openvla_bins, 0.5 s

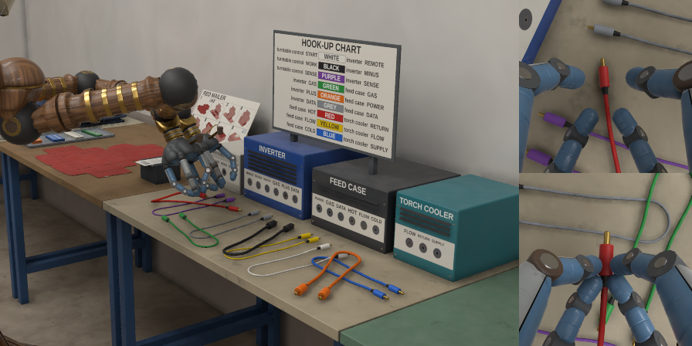R -201 59 2496, 39 92 -9, -92 38 -6, 10, tips 0 -19 179, 20 0 179, 5 11 175, -12 -5 174. L -131 32 2636, 51 86 -9, 10 -17 -98, 48, tips 0 42 179, 42 0 179, 0 -25 179, -25 0 179. Base. Camera 821, 1 -96 -26

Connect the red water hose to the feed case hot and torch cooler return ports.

129 128 128 128 128 128 0 128 128 128 128 128 128 128 128 128 128 128 128 149 169 126 127 112 124 62 128 128 128 128 128 128 128 128 128 128 128 128 128 128 128
